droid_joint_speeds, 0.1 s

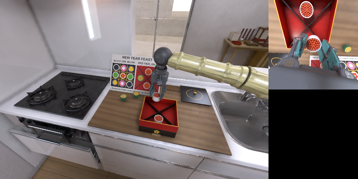R joints 95 36 94 108 96 95 -88, 692 -55 196, 0 0 -100, 35 94 0, 48. Torso joints 641. Base. Camera 136 10 652, 78 10 -61, 13 -99 0

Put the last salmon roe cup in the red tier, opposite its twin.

[-0.05, 0.13, -0.07, -0.02, -0.08, -0.08, -0.16, 0.58, 0.000, 0.000, 0.000, 0.00]
